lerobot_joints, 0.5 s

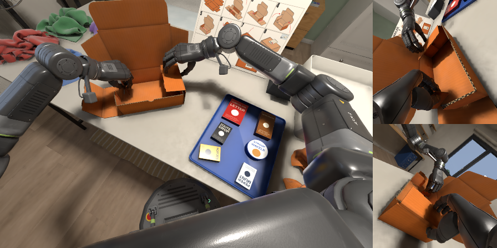R joints 78 43 -66 87 115 -49 -62, 580 -86 866, 25 37 -89, 6 91 40, 50, tips 15 18 124, 21 85 126, 4 82 125, -12 83 121, -28 85 109. L joints 69 40 -54 99 70 -64 -31, 578 121 829, 33 6 -94, -28 96 -4, 0, tips 15 -39 124, 23 -52 125, 3 -51 123, -12 -50 120, -27 -52 109. Torso joints 182. Base. Camera 145 -17 1245, 45 -14 -88, -22 -97 4
{"right_j1.pos": 77.7, "right_j2.pos": 43.2, "right_j3.pos": -66.1, "right_j4.pos": 87.5, "right_j5.pos": 115.2, "right_j6.pos": -48.8, "right_j7.pos": -61.8, "right_grip.pos": 52, "right_thumb_x.pos": 14.9, "right_thumb_y.pos": 18.3, "right_thumb_z.pos": 124.3, "right_index_x.pos": 20.8, "right_index_y.pos": 85.2, "right_index_z.pos": 125.8, "right_middle_x.pos": 4.1, "right_middle_y.pos": 81.7, "right_middle_z.pos": 124.8, "right_ring_x.pos": -12.2, "right_ring_y.pos": 83.3, "right_ring_z.pos": 121.5, "right_little_x.pos": -27.9, "right_little_y.pos": 85.3, "right_little_z.pos": 109.3, "left_j1.pos": 68.9, "left_j2.pos": 39.6, "left_j3.pos": -54.0, "left_j4.pos": 98.8, "left_j5.pos": 70.3, "left_j6.pos": -64.4, "left_j7.pos": -31.4, "left_grip.pos": 0, "left_thumb_x.pos": 15.3, "left_thumb_y.pos": -39.3, "left_thumb_z.pos": 124.3, "left_index_x.pos": 23.5, "left_index_y.pos": -52.0, "left_index_z.pos": 124.7, "left_middle_x.pos": 3.4, "left_middle_y.pos": -51.1, "left_middle_z.pos": 123.2, "left_ring_x.pos": -12.5, "left_ring_y.pos": -49.9, "left_ring_z.pos": 120.0, "left_little_x.pos": -27.5, "left_little_y.pos": -51.9, "left_little_z.pos": 108.6, "t1.pos": 182.4, "forward.pos": 0.0, "left.pos": 0.0, "turn_left.pos": 0.0}

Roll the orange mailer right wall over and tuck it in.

{"right_j1.pos": 78.8, "right_j2.pos": 42.8, "right_j3.pos": -67.2, "right_j4.pos": 88.5, "right_j5.pos": 112.8, "right_j6.pos": -47.8, "right_j7.pos": -59.4, "right_grip.pos": 22, "right_thumb_x.pos": 15.8, "right_thumb_y.pos": 31.3, "right_thumb_z.pos": 122.4, "right_index_x.pos": 21.3, "right_index_y.pos": 70.8, "right_index_z.pos": 124.7, "right_middle_x.pos": 4.1, "right_middle_y.pos": 71.2, "right_middle_z.pos": 124.5, "right_ring_x.pos": -12.2, "right_ring_y.pos": 70.2, "right_ring_z.pos": 121.5, "right_little_x.pos": -27.9, "right_little_y.pos": 70.8, "right_little_z.pos": 109.4, "left_j1.pos": 68.9, "left_j2.pos": 39.6, "left_j3.pos": -54.0, "left_j4.pos": 98.8, "left_j5.pos": 70.4, "left_j6.pos": -64.3, "left_j7.pos": -31.5, "left_grip.pos": 0, "left_thumb_x.pos": 15.0, "left_thumb_y.pos": -64.9, "left_thumb_z.pos": 112.9, "left_index_x.pos": 19.4, "left_index_y.pos": -36.0, "left_index_z.pos": 116.7, "left_middle_x.pos": 4.5, "left_middle_y.pos": -45.0, "left_middle_z.pos": 120.2, "left_ring_x.pos": -12.1, "left_ring_y.pos": -48.8, "left_ring_z.pos": 119.9, "left_little_x.pos": -27.5, "left_little_y.pos": -52.0, "left_little_z.pos": 108.6, "t1.pos": 182.3, "forward.pos": 0.0, "left.pos": 0.0, "turn_left.pos": 0.0}
